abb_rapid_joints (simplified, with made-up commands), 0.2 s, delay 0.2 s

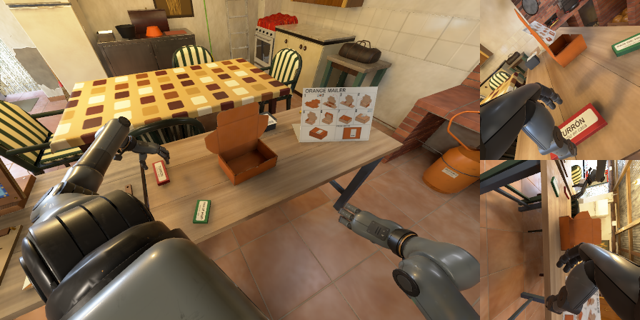R joints 18 50 -42 122 47 -41 -54, 541 -69 145, 67 8 -74, -11 99 2, 59, tips 17 9 123, 27 84 125, 6 85 125, -16 85 121. L joints -19 57 36 65 91 -76 -73, 289 718 77, 0 1 -100, -93 37 0, 78, tips 17 0 123, 28 -94 125, 6 -94 124, -17 -94 121. Torso joints 724. Base. Head 40 46. Camera 111 52 681, 53 45 -71, 65 -76 0
T_ROB_R: MoveAbsJ [18.1,49.7,-41.9,122.2,46.9,-41.0,-53.7], v10, fine, tool0;
T_ROB_R: g_MoveTo 58.9;
T_ROB_R: Set_thumb [17.0,9.2,123.0];
T_ROB_R: Set_index [27.0,84.3,124.5];
T_ROB_R: Set_middle [5.6,84.8,124.8];
T_ROB_R: Set_ring [-16.0,84.6,120.7];
T_ROB_L: MoveAbsJ [-19.0,56.7,36.4,64.7,91.1,-75.9,-72.6], v10, fine, tool0;
T_ROB_L: g_MoveTo 78.0;
T_ROB_L: Set_thumb [16.5,0.4,123.3];
T_ROB_L: Set_index [27.9,-94.0,124.9];
T_ROB_L: Set_middle [5.6,-94.3,124.4];
T_ROB_L: Set_ring [-16.9,-94.4,121.1];
Set_torso [724.2];
Set_base [0.0,0.0,0.0];
Set_head [40.4,45.6];

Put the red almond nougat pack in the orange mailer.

T_ROB_R: MoveAbsJ [18.0,49.7,-41.9,122.2,47.0,-40.9,-53.7], v10, fine, tool0;
T_ROB_R: g_MoveTo 58.7;
T_ROB_R: Set_thumb [17.1,9.2,123.0];
T_ROB_R: Set_index [26.5,85.0,124.3];
T_ROB_R: Set_middle [5.6,85.0,124.8];
T_ROB_R: Set_ring [-15.8,84.7,120.7];
T_ROB_L: MoveAbsJ [-13.2,54.8,32.4,55.9,89.4,-73.5,-78.9], v200, fine, tool0;
T_ROB_L: g_MoveTo 60.4;
T_ROB_L: Set_thumb [16.5,-10.5,123.3];
T_ROB_L: Set_index [27.6,-86.0,124.8];
T_ROB_L: Set_middle [5.6,-85.5,124.4];
T_ROB_L: Set_ring [-16.5,-85.7,121.1];
